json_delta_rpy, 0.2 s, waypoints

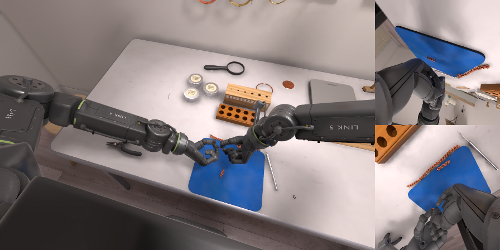R 384 -9 809, -16 88 -44, -6 -45 -89, 0, tips 15 30 90, 16 49 91, 5 36 62, -8 34 56, -18 33 50. L 387 -3 809, 62 -79 -3, 64 47 61, 0, tips 15 -34 91, 16 -43 92, 6 -37 58, -8 -34 51, -18 -34 47. Camera 121 20 1323, 52 15 -84, 28 -96 0

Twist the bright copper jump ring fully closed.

{"right": {"position": {"x": -0.8, "y": 2.7, "z": -0.5}, "thumb": {"thumb_x": -0.1, "thumb_y": -0.3, "thumb_z": 0.0}, "index": {"index_x": -0.1, "index_y": 0.1, "index_z": 0.1}, "middle": {"middle_x": 0.0, "middle_y": 0.0, "middle_z": -0.2}, "ring": {"ring_x": -0.1, "ring_y": -0.2, "ring_z": 0.3}, "little": {"little_x": 0.4, "little_y": 0.0, "little_z": -0.4}}, "left": {"position": {"x": 0.3, "y": 0.2, "z": 0.2}, "thumb": {"thumb_x": 0.1, "thumb_y": -2.2, "thumb_z": -1.1}, "index": {"index_x": 0.1, "index_y": 2.3, "index_z": -1.2}, "middle": {"middle_x": -0.1, "middle_y": 0.1, "middle_z": 0.1}, "ring": {"ring_x": -0.1, "ring_y": 0.4, "ring_z": 0.2}, "little": {"little_x": 0.4, "little_y": 0.2, "little_z": 0.4}}}
